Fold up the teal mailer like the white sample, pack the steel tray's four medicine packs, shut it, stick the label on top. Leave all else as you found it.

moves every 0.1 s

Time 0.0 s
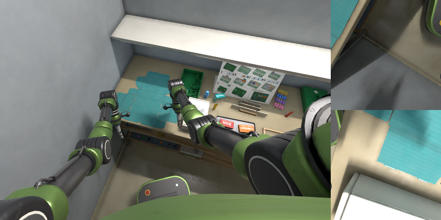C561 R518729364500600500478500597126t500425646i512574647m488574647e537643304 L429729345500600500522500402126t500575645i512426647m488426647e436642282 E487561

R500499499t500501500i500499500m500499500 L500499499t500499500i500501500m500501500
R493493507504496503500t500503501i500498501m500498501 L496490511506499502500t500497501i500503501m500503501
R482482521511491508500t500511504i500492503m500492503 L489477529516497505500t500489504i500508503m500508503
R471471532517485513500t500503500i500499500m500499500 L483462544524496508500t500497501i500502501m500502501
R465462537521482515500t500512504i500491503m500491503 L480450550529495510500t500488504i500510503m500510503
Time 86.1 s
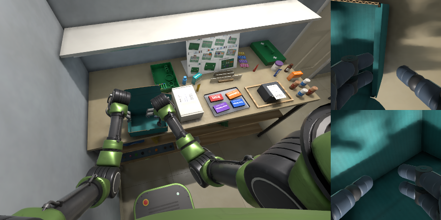C559 R480706364447582522415447495029t500476646i512522646m488523647e538655276 L439701354512598512402514484026t500521645i512478649m488478648e445651265 E487558

R508461489501493502500 L500488488
L499494494506499501500
hold
hold
hold
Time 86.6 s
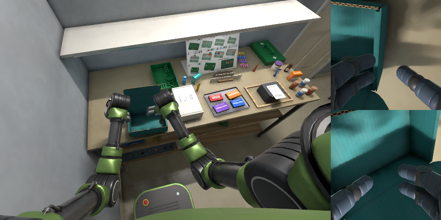C559 R482699363445581520416446491029t500476646i512522646m488523647e540655275 L439699352511597519402514484025t500521645i512480647m488479647e445654259 E487558

hold
hold
hold
R500500498
R500501498
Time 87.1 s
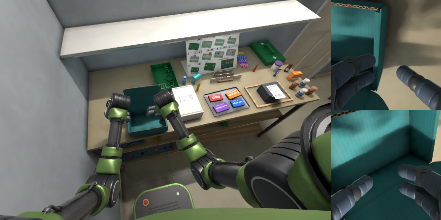C559 R482699363445581520416446491029t500476646i512522646m488523647e540656275 L439699352511597519402514484025t500521645i512480647m488479647e445654259 E487558

hold
hold
hold
R525494503501500496500t500498499i500502500m500502499 L486480503506497501500
R549490506501500491500t500497499i500504500m500504499 L471460507511494501500
R570487510500500487500t500496500i500505500m500505500 L458443510516491502500
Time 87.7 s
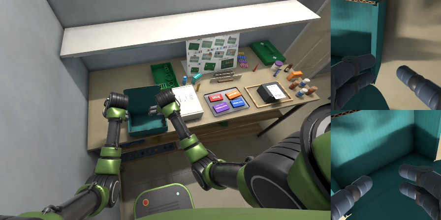C559 R487698363448583520415449491032t500475645i512524646m488524646e541656274 L436694353510597524403514482025t500521645i512480647m488479647e445654258 E487558

R578487511500499486500t500496500 L453437511517490502500
R581492511500499487500t500495500i500505500m500505500 L451435511518490502500
R582497512500499488500t500496500m500504500 L451435512518490502500
R582501512500499489500t500495500i500505500m500506500 L451435512518490502500
R582502513500500489500i500504500 L451435513518490502500
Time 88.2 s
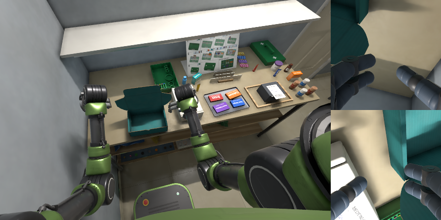C559 R518695368462590520408463490045t500468645i512530647m488530647e546656274 L417669359503588547405518473025t500521645i512480647m488479647e440653260 E487558

R582503512500500489500t500495500i500505500m500505500 L451435512518490502500
R581505512500500489500i500504500 L453438511518490502500
R578513511499499492500t500489500i500511500m500511500 L466454508513492502500
R572521510t500482500i500518500m500518500 L480474504
R552520506t500480500i500520500m500520500
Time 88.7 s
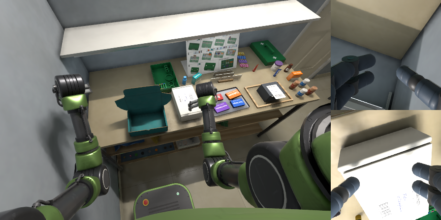C559 R550699373472594518404474489068t500457646i512542647m488542647e551656276 L401648364495577564408522466025t500521645i512480647m488479647e436651265 E487558

hold
R511505500 L500499499501500500500
hold
hold
hold
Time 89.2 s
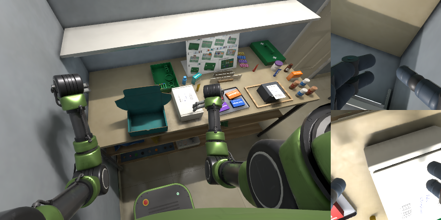C559 R557702374473594518404475489095t500443645i512556647m488556647e552656276 L400648364494576564409522466025t500521645i512480647m488479647e435651265 E487558

B500499501
B499491507
B497476518
B495462529
B495455533
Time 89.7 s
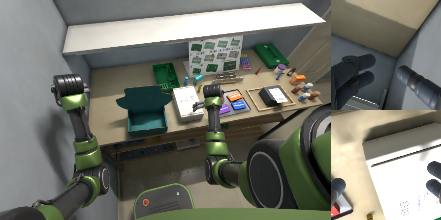C559 R559702374474595519404476489096t500443645i512556647m488556647e555656276 L401648364495576565409523466025t500521645i512480647m488479647e439651265 E487558

B495460530
B497473520
R496499500500500499500
hold
hold
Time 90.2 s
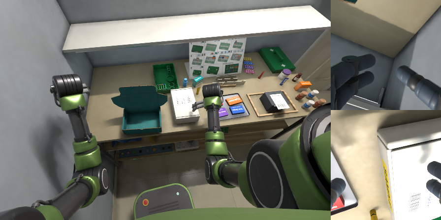C559 R554703374473594518404474489096t500443645i512556647m488556647e548656276 L398647364494576564408521466025t500521645i512480647m488479647e431651265 E487558

hold
hold
hold
hold
hold
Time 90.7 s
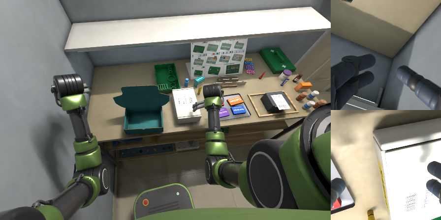C559 R556703374473595518404475489096t500443645i512556647m488556647e551656276 L400647364494576565408522466025t500521645i512480647m488479647e434651265 E487558

hold
hold
hold
hold
hold
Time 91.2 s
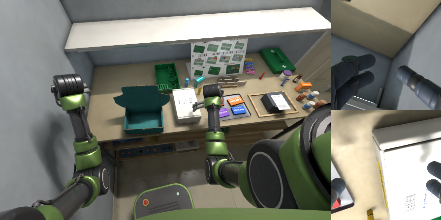C559 R557703374474595518404475489096t500443645i512556647m488556647e552656276 L400648364495576565409522466025t500521645i512480647m488479647e436651265 E487558

E499499
E487497
E465492
E445488
E441487
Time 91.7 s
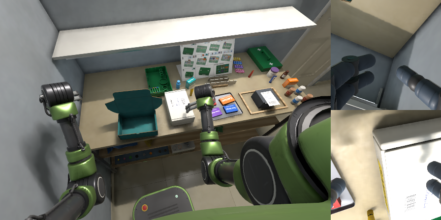C557 R542703379472595516405475479096t500443645i512556647m488556647e547656281 L387648352488576564413522457025t500521645i512480647m488479647e432652258 E481557

E457491
hold
hold
hold
hold
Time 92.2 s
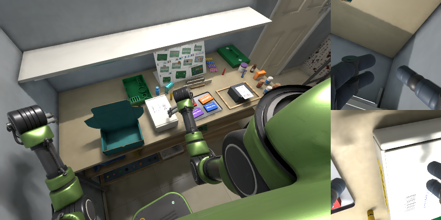C555 R519704383470595511410475465096t500443645i512556647m488556647e539657287 L370649334478576561420522444025t500521645i512480647m488479647e429652247 E472555

hold
hold
R522499507500500498500
R543499514501500496500
R562499521501499493500
R569501523502499492500
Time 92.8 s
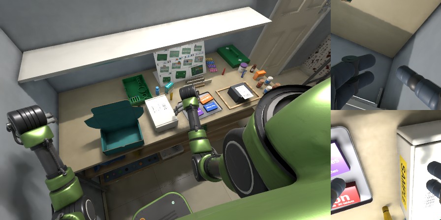C555 R532704388474596512409479464096t500443645i512556647m488556647e540657289 L370649334479576561420522444025t500521645i512480647m488479647e429652247 E472555

R571503524502499491500
R571505524503499491500
R570506523503499490500
R570506523503500490500
R568507523503500490500
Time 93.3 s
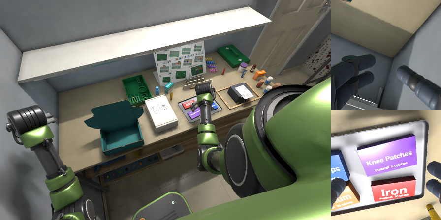C555 R557706396484598514408490463096t500443645i512556647m488556647e545655296 L370649334478576561420522444025t500521645i512480647m488479647e429652247 E472555

R565507522503500490500
R557508520503499490500
R547509517503499490500
R531507511
R516504505502500495500
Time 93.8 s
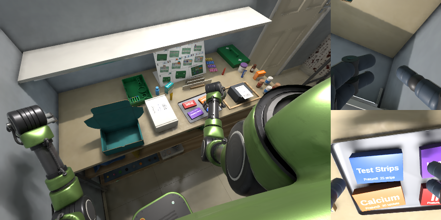C555 R579710405496598517408503462096t500443645i512556647m488556647e549652303 L370649334478576561420522444025t500521645i512480647m488479647e429652247 E472555

hold
hold
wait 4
R499499499
hold
hold
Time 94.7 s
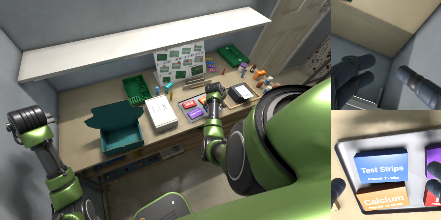C555 R580710405498598518408505462096t500443645i512556647m488556647e550652303 L370649334478576561420522444025t500521645i512480647m488479647e429652247 E472555

R500508505499500500500
R501518510498499501500
R502526514496499501500
R502529514496499501500
R502527510495500501500
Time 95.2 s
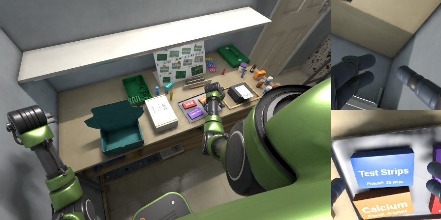C555 R580716408497599515408503461096t500443645i512556647m488556647e551649310 L370649334478576561420522444025t500521645i512480647m488479647e429652247 E472555

R501524506495500501500
R501516502496500501500
R500508500
hold
Rt500504500i500496500m500496500
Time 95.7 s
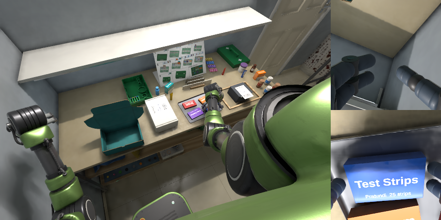C555 R580724410496599510408500461096t500443645i512556647m488556647e552645316 L370649333478576561420522444025t500521645i512480647m488479647e429652247 E472555

Rt500505500i500495500m500495500
Rt500505500i500495500
Rt500505500i500495500m500495500
Rt500505500i500495500m500495500
Rt500505500i500495500m500495500
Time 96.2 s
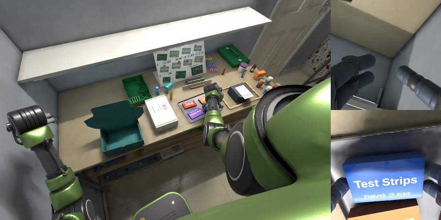C555 R580724411496599510408500461083t500449645i512549647m488549647e552645316 L370649333478576561420522444025t500521645i512480647m488479647e429652247 E472555

Rt500501500i500499500m500499500
Rt500504500i500497500m500498500
Rt500508500i500495500m500495500
hold
Rt500508500i500494500m500493500
Ri500493500
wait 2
R500488497504500499500
R497477494507500499500
R486466482506498500500
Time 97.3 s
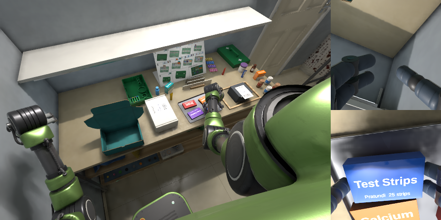C555 R580720410497599514408502461080t500451645i512548646m488549646e551647313 L370649333478576561420522444025t500521645i512480647m488479647e429652246 E472555

R472461470503497502500
R457463463500497503500
R446467463499498503500
R438474466499499503500
R434478469500499503500
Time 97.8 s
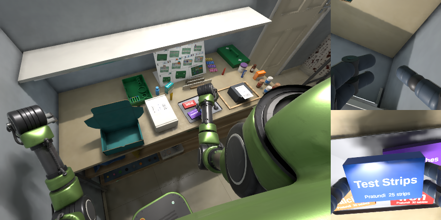C555 R562707398493599515409500458080t500451645i512548646m488549646e546654297 L370649334478576561420522444025t500521645i512480647m488479647e429652247 E472555

R431481471500500504500
R430482472501500504500
R430484472
R430485472501500503500
R430487473501500503500
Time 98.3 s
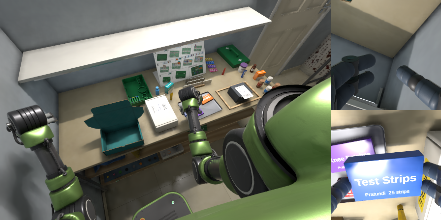C555 R535701387490598517409497458080t500451645i512548646m488548646e540657287 L370649334478576561420522444025t500521645i512480647m488479647e429652247 E472555

R429489474502500503500
R429492474503500502500
R429494474503501502500
R429495473504501502500
R429495474504501502500
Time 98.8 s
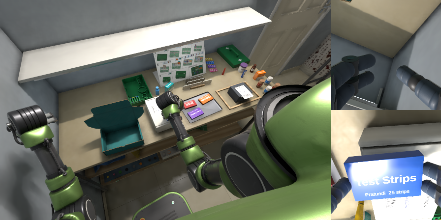C555 R507698377488597521409497459080t500451645i512548646m488548646e536658282 L370649334478576561420522444025t500521645i512480647m488479647e429652247 E472555

R429496473504500501500
R429497473504500501500
R429498473504501501500
R429499473504501501500
R429499474504501501500
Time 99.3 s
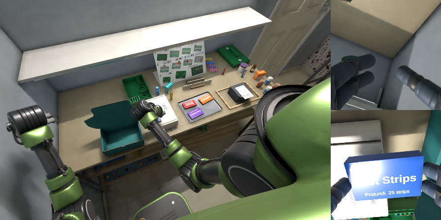C555 R479697367487595527408499460080t500451645i512548646m488548646e530657282 L370649334478576561420522444025t500521645i512480647m488479647e429652247 E472555

R429500474504501501500
R429502473503502502500
R430504472503503502500
R431507472503504502500
R433509472503505501500
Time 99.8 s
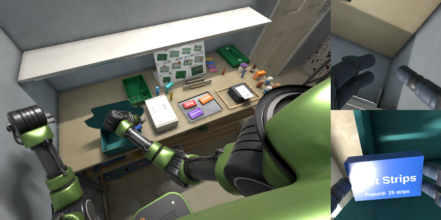C555 R452699357487594532407500464080t500451645i512548646m488548646e516653285 L370649334478576561420522444025t500521645i512480647m488479647e429652247 E472555

R438510474502505501500
R447509477501505500500
R464506484500504500500
hold
hold
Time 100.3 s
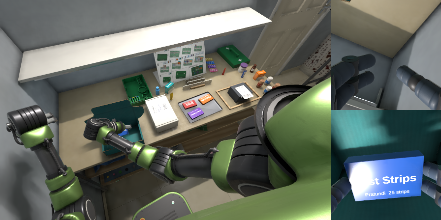C555 R435702351489593534405501469080t500451645i512548646m488548646e502647287 L370649334479576561420522444025t500521645i512480647m488479647e430652247 E472555

hold
R501499499500500501500
hold
hold
R497506510495500499500
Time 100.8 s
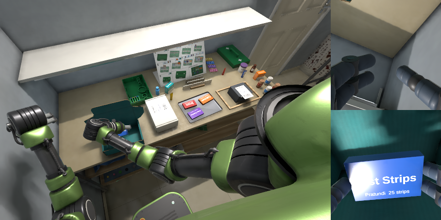C555 R435702350489593534405500469080t500451645i512548646m488548646e502647287 L370649334479576561420522444025t500521645i512480647m488479647e429652247 E472555

R494515520490500497500
R493526523488500496500
R495535519490500497500
R498537511494500498500
R500535505
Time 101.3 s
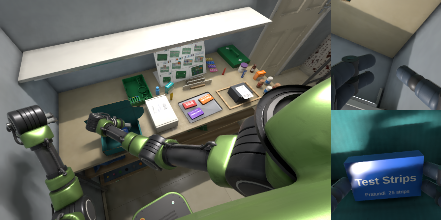C555 R432712357493597523405500469080t500451645i512548646m488548646e493639296 L370649334479576561420522444025t500521645i512480647m488479647e430652247 E472555

R501532501
R501529500t500505500i500495500m500495500
R501521500t500502500i500498500m500498500
Rt500499500i500501500m500501500
Rt500498500i500502500m500502500
